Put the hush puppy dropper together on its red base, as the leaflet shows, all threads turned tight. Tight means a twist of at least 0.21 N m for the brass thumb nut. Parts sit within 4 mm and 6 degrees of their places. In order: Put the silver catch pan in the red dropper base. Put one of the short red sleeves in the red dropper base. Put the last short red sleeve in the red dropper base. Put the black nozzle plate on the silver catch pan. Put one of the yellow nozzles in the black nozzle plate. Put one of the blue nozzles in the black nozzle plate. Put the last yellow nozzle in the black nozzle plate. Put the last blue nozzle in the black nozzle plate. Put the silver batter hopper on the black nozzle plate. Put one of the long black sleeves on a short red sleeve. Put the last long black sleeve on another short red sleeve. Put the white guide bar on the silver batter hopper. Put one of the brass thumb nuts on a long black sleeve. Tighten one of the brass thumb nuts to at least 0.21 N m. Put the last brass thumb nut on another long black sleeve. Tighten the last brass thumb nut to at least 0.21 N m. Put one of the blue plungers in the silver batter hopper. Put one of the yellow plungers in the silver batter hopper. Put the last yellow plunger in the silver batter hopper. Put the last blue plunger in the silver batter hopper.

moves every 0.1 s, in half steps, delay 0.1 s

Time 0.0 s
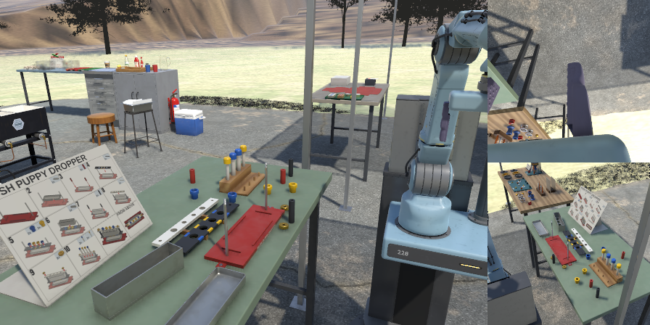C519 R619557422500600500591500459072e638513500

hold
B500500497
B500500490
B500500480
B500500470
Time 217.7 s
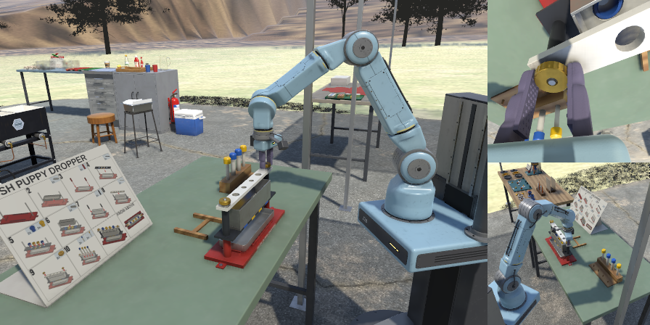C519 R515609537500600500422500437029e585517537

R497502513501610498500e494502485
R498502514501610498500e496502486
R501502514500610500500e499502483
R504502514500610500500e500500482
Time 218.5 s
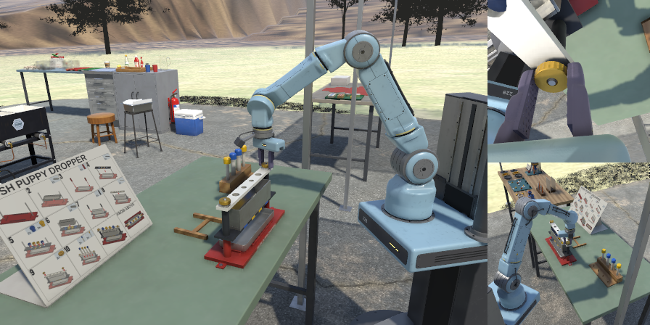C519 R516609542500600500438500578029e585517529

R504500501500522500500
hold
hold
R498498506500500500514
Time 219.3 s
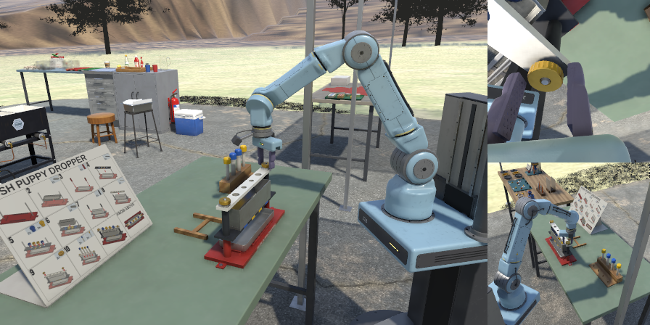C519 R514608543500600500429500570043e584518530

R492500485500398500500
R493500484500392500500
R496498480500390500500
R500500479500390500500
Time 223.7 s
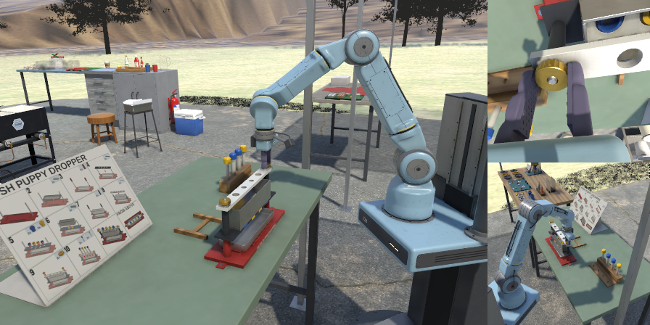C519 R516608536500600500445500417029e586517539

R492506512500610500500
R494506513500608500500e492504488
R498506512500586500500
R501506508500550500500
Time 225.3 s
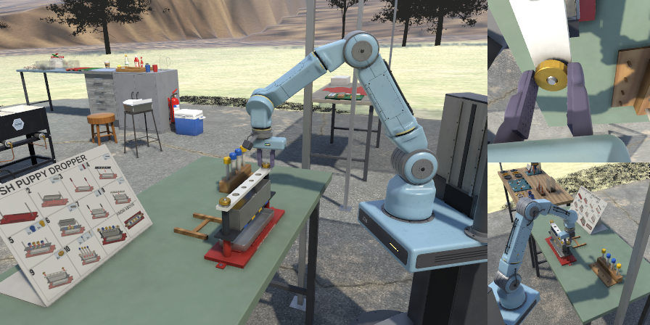C519 R514609540500600500404500527029e585517532

hold
hold
R499500502500510500500
R500500503500520500500
R500500503500518500500
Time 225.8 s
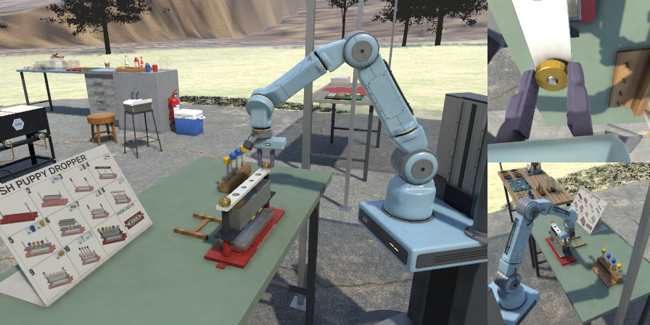C519 R514609540500600500406500533029e585517532

hold
R500500500
hold
R500500500500504500500
R500500500500510500500
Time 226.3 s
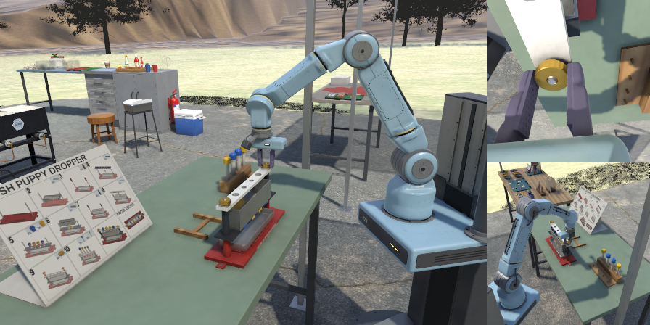C519 R514609540500600500407500536029e585517532

R500500500500514500500
R500500500500510500500
hold
hold
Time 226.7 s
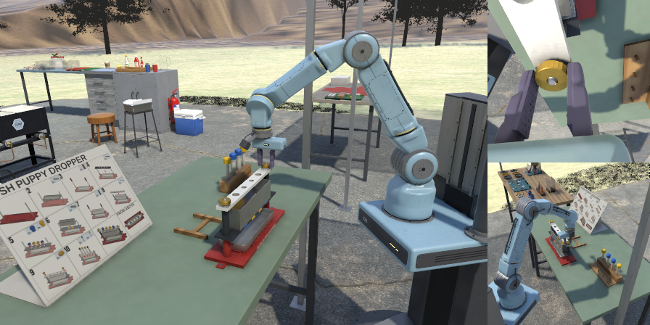C519 R514609540500600500409500541029e585517532

R502500501500512500500
R500500503500518500500
R502500501500514500500
hold
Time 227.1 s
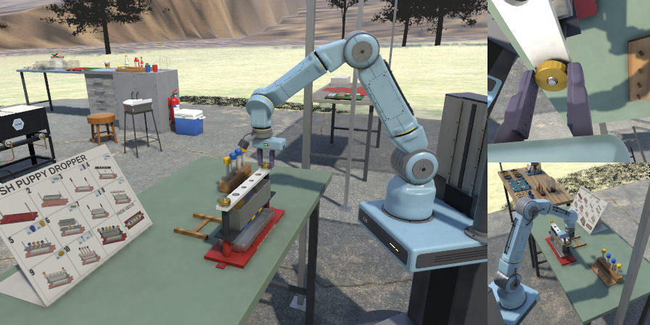C519 R515609541500600500413500548029e585517531

hold
R502500501500516500500
R502500504500530500500
R502500501500522500500
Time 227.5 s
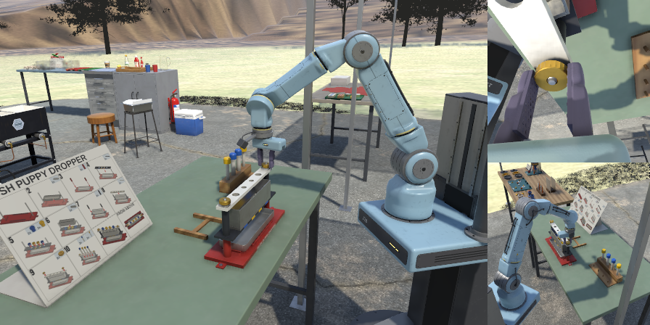C519 R515609541500600500419500558029e585517530

hold
R500500500
hold
R499500502500502500514
R495498506
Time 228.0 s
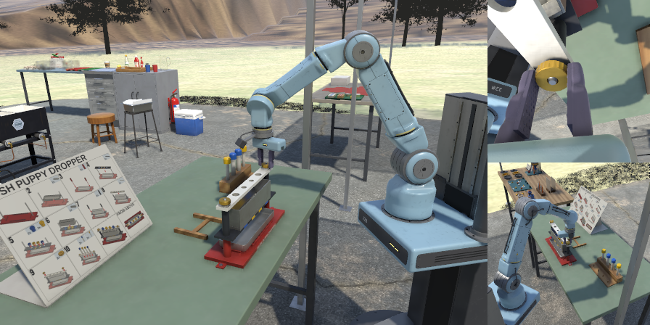C519 R515609541500600500421500561029e585517530

R491496508500496500500
R490498502500476500500
R492500494500452500500
R495500488500428500500
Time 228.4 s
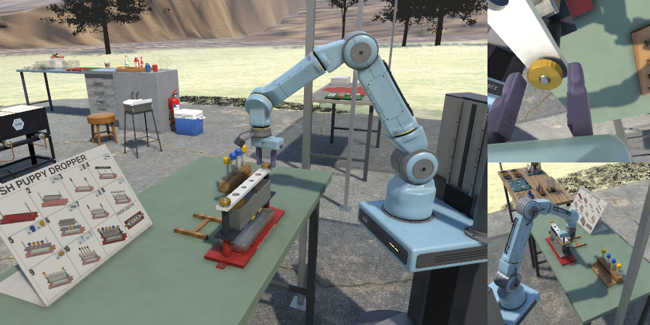C519 R513608542500600500414500551043e584518531

R496500486500416500500
R499500486500424500500
R499500489500440500500
R500500494500466500500
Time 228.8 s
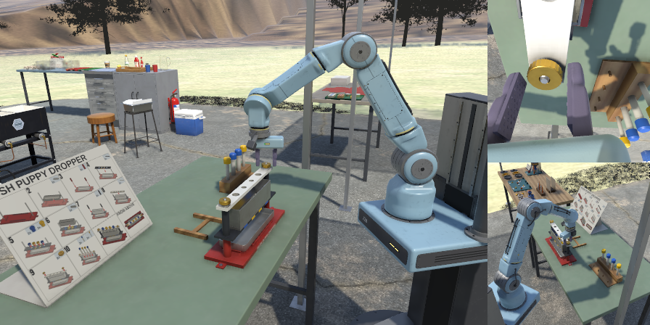C519 R513608539500600500400500497043e584518534

hold
hold
R508502499500500500474
R513506500500504500500
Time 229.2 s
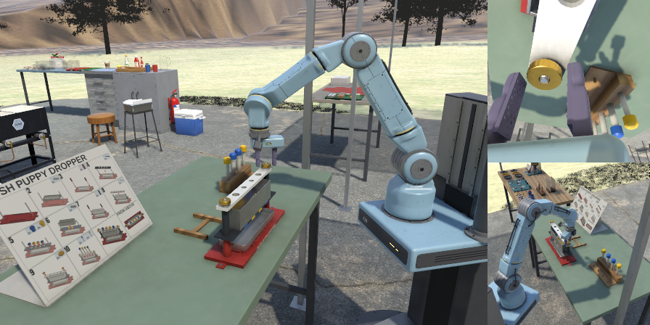C519 R513608538500600500401500487043e584518534

R510504503500522500500
R505502504500540500500
R502500507500548500500
R502500507500550500500
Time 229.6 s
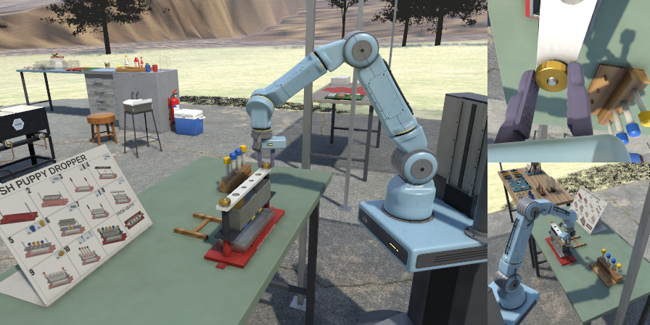C519 R514609539500600500400500507028e585517533

R502500507500552500500e500500497
R500500497500484500500
hold
hold
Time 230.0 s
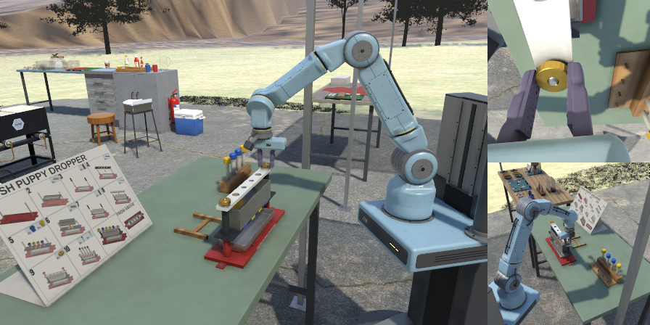C519 R514609539500600500401500515027e585517533

R500500500
hold
R500500500500502500500
R500500500500512500500
R500500503500518500500
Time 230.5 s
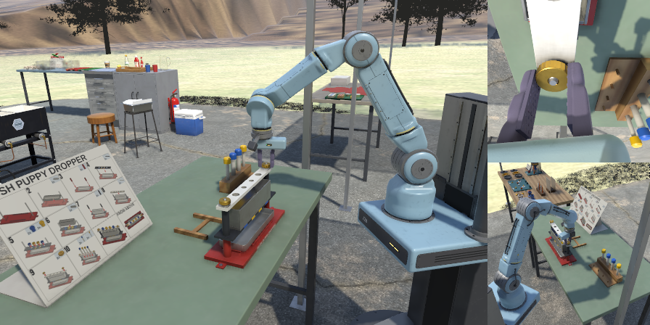C519 R515609539500600500401500517027e585517533

R500500503500514500500
hold
R500500500
hold
R500500500500504500513
